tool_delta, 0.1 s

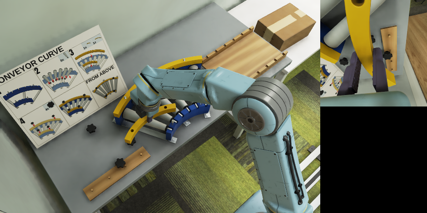R -39 843 461, -6 100 -4, 63 0 -78, 19. Base. Camera 993, 0 86 52, 100 0 0

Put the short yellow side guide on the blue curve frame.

R561515487499501501481 B500500500
